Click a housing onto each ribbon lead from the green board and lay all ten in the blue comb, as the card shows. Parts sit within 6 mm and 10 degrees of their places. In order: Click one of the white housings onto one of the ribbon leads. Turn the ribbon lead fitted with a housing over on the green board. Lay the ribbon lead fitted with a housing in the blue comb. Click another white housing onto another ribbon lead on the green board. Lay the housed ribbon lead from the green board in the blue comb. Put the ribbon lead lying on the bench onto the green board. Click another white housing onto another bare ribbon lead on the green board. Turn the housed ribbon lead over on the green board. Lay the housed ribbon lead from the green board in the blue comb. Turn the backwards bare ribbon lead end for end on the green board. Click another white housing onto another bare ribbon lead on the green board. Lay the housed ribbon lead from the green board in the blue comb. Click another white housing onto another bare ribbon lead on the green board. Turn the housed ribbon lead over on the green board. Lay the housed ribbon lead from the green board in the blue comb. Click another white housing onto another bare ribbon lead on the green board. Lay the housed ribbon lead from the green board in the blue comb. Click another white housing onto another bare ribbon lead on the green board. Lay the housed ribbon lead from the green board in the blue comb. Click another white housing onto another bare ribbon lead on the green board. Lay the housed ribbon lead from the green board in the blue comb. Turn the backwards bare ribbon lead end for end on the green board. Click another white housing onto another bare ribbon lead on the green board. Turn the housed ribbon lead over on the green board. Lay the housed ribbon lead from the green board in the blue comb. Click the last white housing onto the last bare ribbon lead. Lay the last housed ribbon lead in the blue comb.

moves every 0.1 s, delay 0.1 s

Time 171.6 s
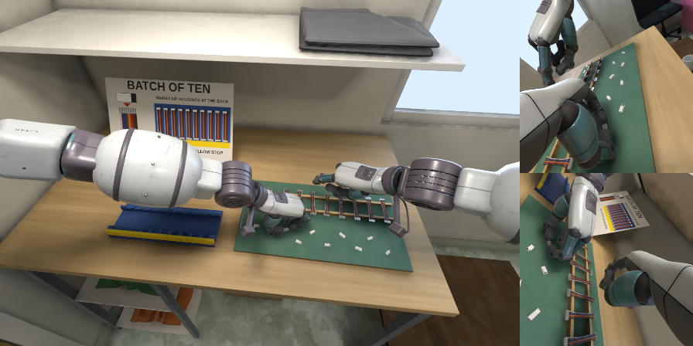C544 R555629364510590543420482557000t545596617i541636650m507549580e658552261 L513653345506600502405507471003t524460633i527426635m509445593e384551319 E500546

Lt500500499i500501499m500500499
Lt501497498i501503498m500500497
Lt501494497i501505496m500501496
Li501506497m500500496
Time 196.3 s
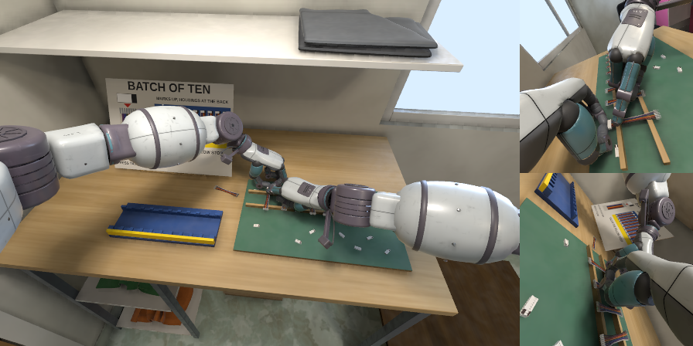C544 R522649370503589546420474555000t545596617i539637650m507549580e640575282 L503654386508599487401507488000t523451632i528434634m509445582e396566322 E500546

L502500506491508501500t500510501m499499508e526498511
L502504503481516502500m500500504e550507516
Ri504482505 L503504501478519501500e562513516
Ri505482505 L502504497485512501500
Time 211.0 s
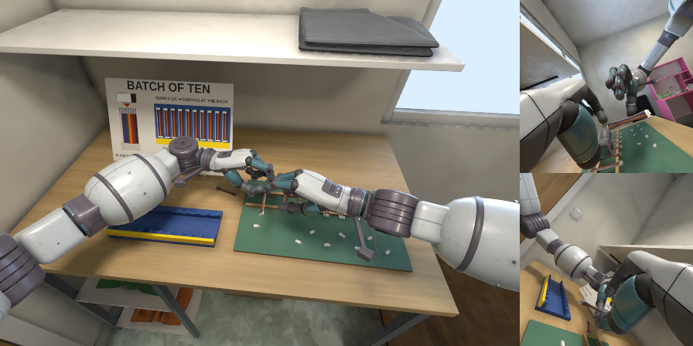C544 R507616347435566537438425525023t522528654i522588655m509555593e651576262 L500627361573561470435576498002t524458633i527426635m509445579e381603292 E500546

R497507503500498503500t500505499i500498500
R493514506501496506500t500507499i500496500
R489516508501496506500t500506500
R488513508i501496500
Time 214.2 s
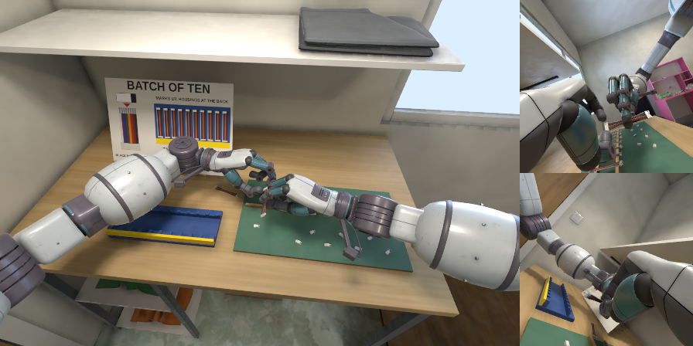C544 R501623350429561534442421522000t521551652i525566654m509555580e645583267 L500627361573561470435576498009t524463633i526421635m509446592e380603292 E500546

L485493506e499503496
L470493512501500502500e493497497
L458493517502500505500e487487500
L454496519504499511500e480476504
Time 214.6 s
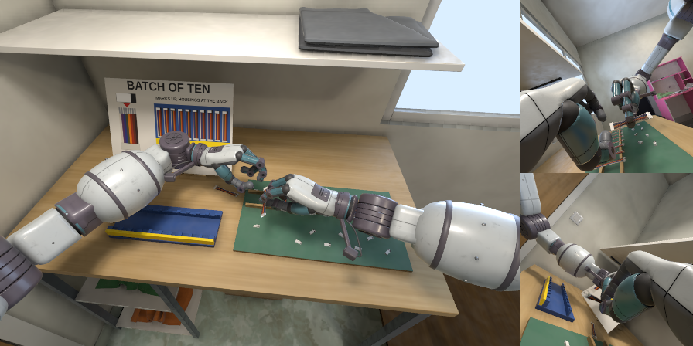C544 R501623350429561534442421522000t521551652i525566654m509555580e645583267 L489625366571564471433574499009t524463633i526421635m509446592e377602291 E500546

R499500501500500499500 L457499517506499516500e478469506
R499500503499500495500 L459503516508499519500e478467506
R499500505499500491500 L461505516509499519500e481469505
R499500507499501488500 L469505513507500516500
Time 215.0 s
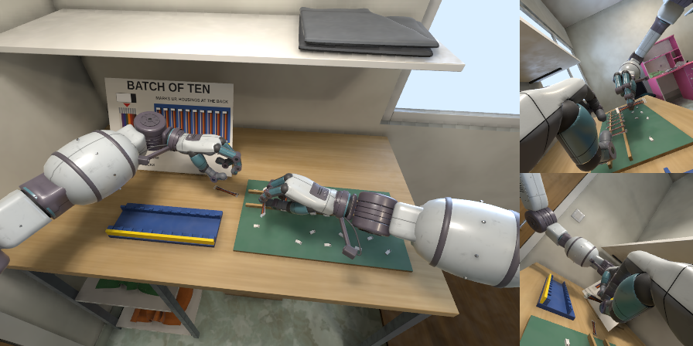C544 R501623352433566534438425522000t521551652i525566654m509555580e645579270 L471626373554581479417556504009t524463633i526421635m509446592e369590293 E500546

R499501507498501487500 L477504509505500512500
R499501508498500486500 L482505507504500510500
R499501508498500486500 L483504507504499510500
R499501508499500486500 L483504507504499509500
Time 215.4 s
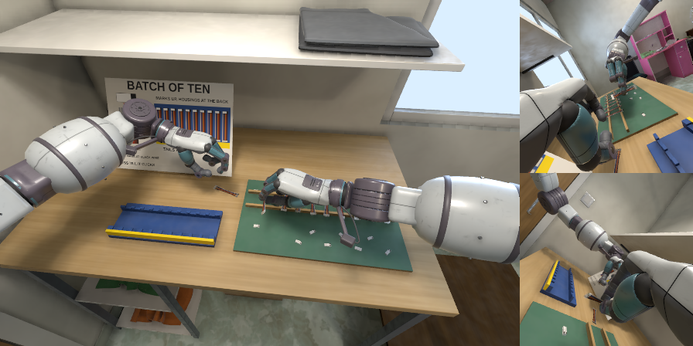C544 R501624355446578533425438525000t521551652i525566654m509555580e645565280 L462628377541590484410542507009t524463633i526421635m509446592e366584294 E500546

R499501507498500485500 L484505506504499509500
R499501508498500485500 L483504507504500509500
R499501509498500485500 L483504507504500509500
R498503508498500485500e479453531 L483505506503499509500e494488501
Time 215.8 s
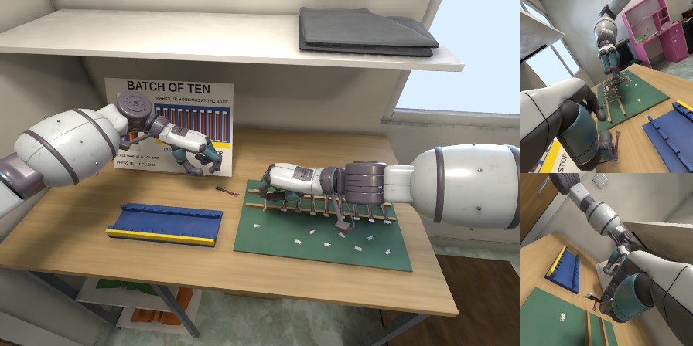C544 R501626358463587531415454526000t521550652i525566654m509555580e639547292 L454631380530595489405530509009t524463633i526421635m509446592e364580294 E500546

R497503510498501481500e471448534 L481506507504499510500e493487501
R497505512497501477500e460442539 L477507509505499512500e494486501
R496504515497500474500e451440540 L475509510506500513500e495488501
R495507516497500470500e442447541 L479507509505500511500e496490501
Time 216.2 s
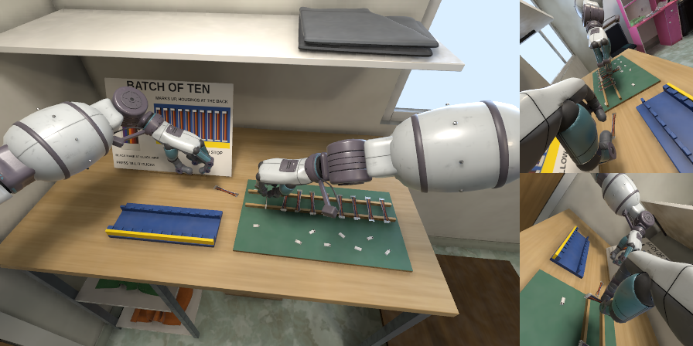C544 R501628363489595529406481528000t521550652i525566654m509555580e625526306 L445634384514599496402515509009t524463633i526421635m509446592e361575294 E500546

R494510516496501467500e436461540 L485507506504500508500e497494500
R494511517496501465500e434480538 L492503504
R493512516496501465500e430491536
R493515514496500466500e427496533
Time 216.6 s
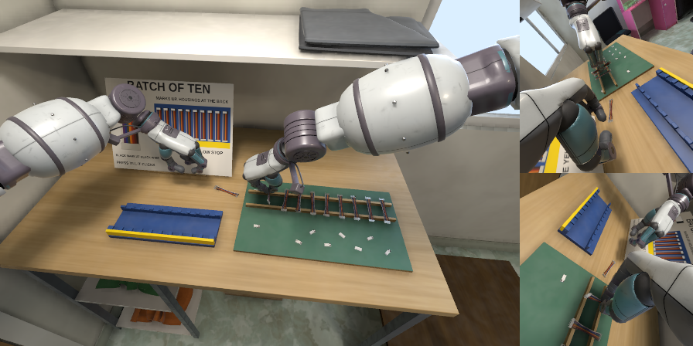C544 R501633369534591523408527529000t521550652i525566654m509555580e600516321 L440636385507600499401507510009t524463633i526421635m509446592e361574294 E500546

R493516513497500469500e433509528
R494518510498500480500e457518518
R496519506
R499512504501500498500
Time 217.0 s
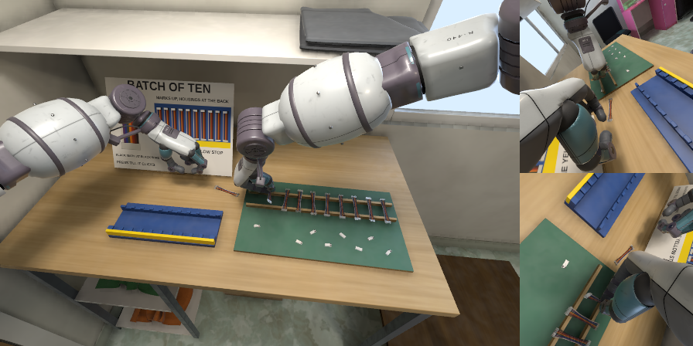C544 R501639373559578520420553527000t521550652i525566654m509555580e582520329 L441636385507600499401508510009t524463633i526421635m509446592e361574294 E500546

hold
hold
hold
hold
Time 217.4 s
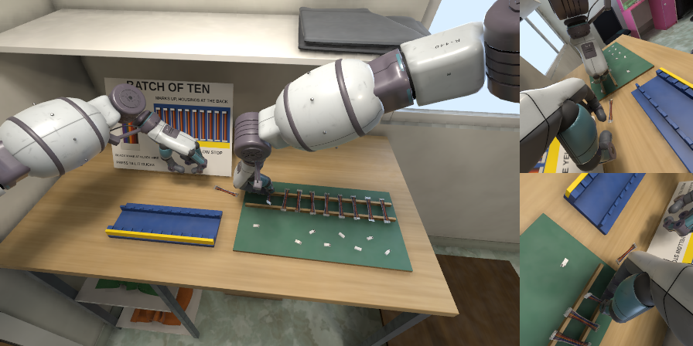C544 R500640374559578521420553528000t521550652i525566654m509555580e581521329 L440635385507600499401507510009t524463633i526421635m509446592e361574294 E500546

R500501500
hold
R501501500t503513496i502488496m500501499
hold
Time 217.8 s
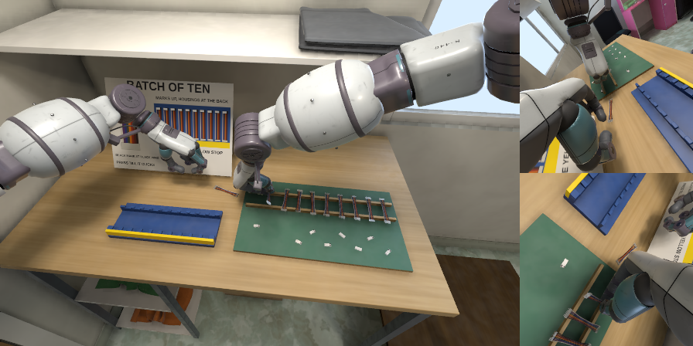C544 R500640374559578521420553528000t521551653i525566654m509555579e581521329 L440635385507600499401507510009t524463633i526421635m509446592e361574294 E500546

hold
hold
R499502499
R499504498
R499506498
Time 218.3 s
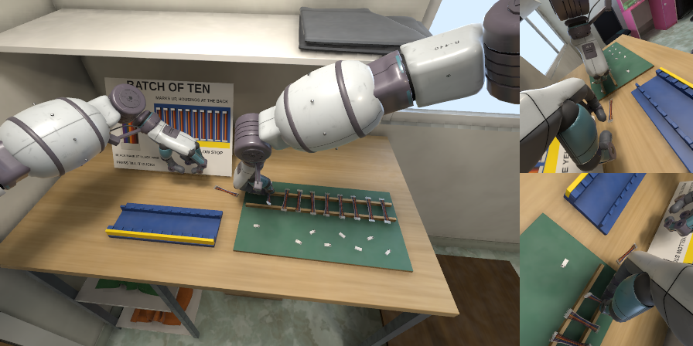C544 R500641373559578521420553528000t522551653i525567655m509556579e581522329 L440635385507600499401507510009t524463633i526421635m509446592e361574294 E500546

R500507499
R500507499
R500505499
hold
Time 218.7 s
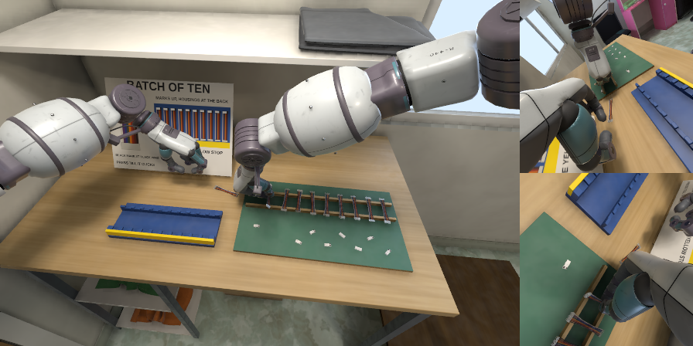C544 R500644373559578521420553528000t522551653i525567655m509556579e580524330 L440635385507600499401507510009t524463633i526421635m509446592e361574294 E500546

R500501500
hold
hold
hold
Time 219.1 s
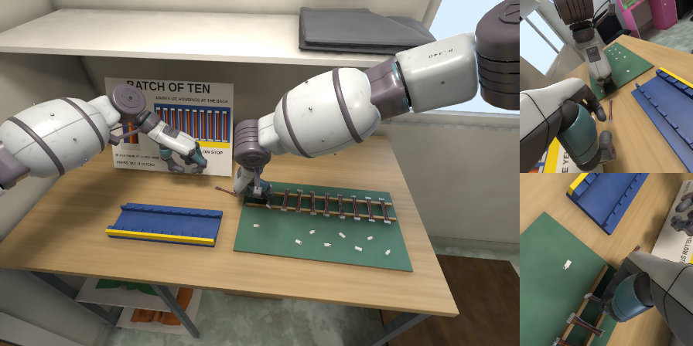C544 R500644373559578521420553528000t522551653i525567655m509556579e580524330 L440635385507600499401507510009t524463633i526421635m509446592e361574294 E500546

hold
hold
R500499500
hold
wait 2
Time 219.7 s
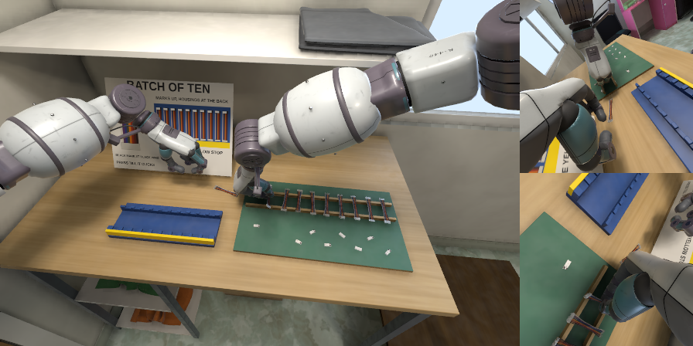C544 R500644373559578521420553528000t522551653i525567655m509556579e580524330 L440635385507600499401507510009t524463633i526421635m509446592e361574294 E500546

R500499500t502509497i501490497
R500498500t501503499i501497499
R500497500t500499500i500501500
R500497500
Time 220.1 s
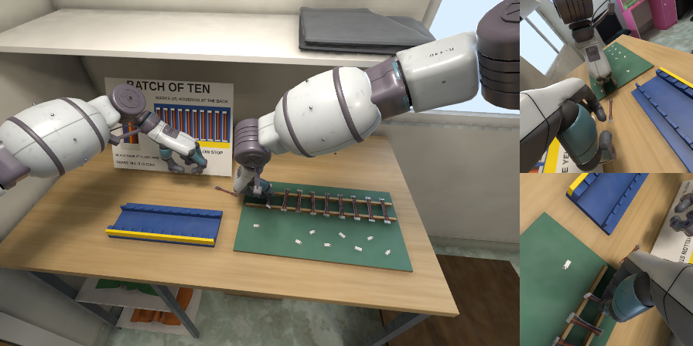C544 R500643373559578521420553528000t521550653i525567655m509556579e580524330 L440635385507600499401507510009t524463633i526421635m509446592e361574294 E500546

R500497500i500501500
R499497500t500499500
R497498500t500497500i499503500
R494499500t501492500i499507499m500498503
